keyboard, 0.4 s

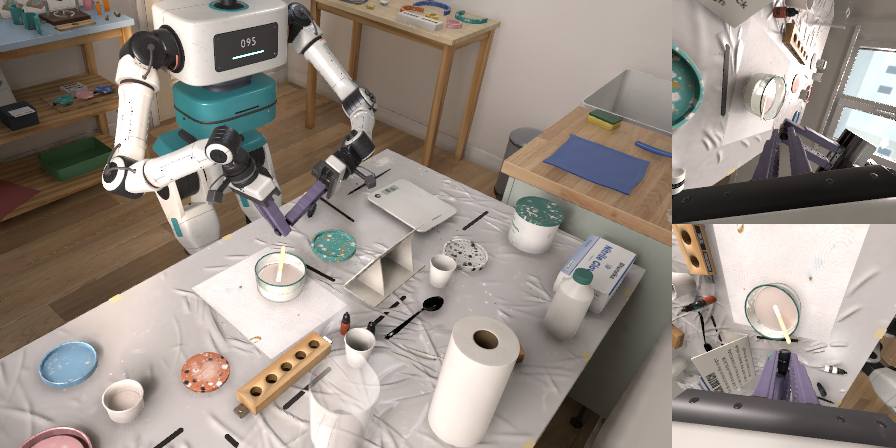R -69 777 1011, 45 88 14, -66 22 72, 20. L -46 766 1035, -61 41 -68, 5 -83 -55, 15. Base. Camera 903, 5 60 80, 100 -8 0

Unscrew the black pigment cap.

R> x6 L> i27 q18 j31 x14
